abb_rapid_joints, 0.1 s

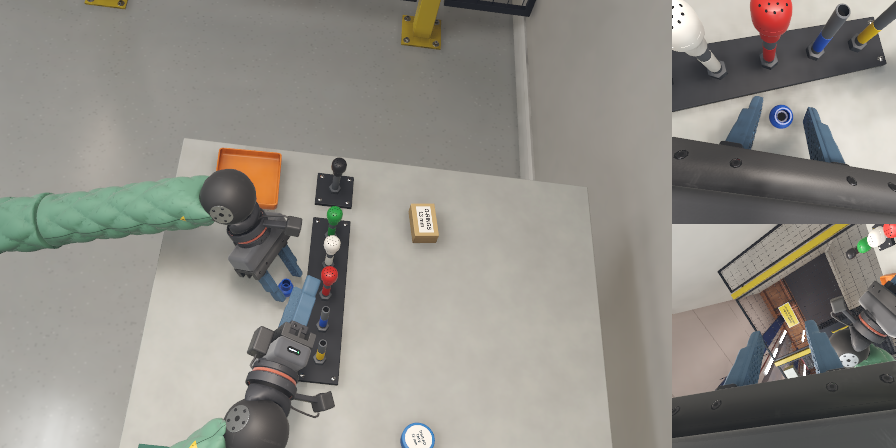R joints 44 -8 -19 77 -103 51 54, 963 216 264, 35 94 7, -26 17 -95, 46. L joints 36 25 -11 86 -136 85 -21, 955 347 36, 47 -31 -82, -55 -84 0, 46. Torso joints 696. Camera 858 -326 1350, 12 51 -85, 99 -7 10
T_ROB_R: MoveAbsJ [44.1,-7.9,-19.0,77.2,-103.4,50.8,54.5], vmax, fine, tool0;
T_ROB_R: g_MoveTo 46.0;
T_ROB_L: MoveAbsJ [36.2,25.3,-11.5,86.0,-136.1,84.7,-21.2], vmax, fine, tool0;
T_ROB_L: g_MoveTo 46.1;
Set_torso [695.6];

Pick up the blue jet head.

T_ROB_L: MoveAbsJ [36.2,25.3,-11.5,85.9,-136.1,84.7,-21.2], vmax, fine, tool0;
T_ROB_L: g_MoveTo 6.1;
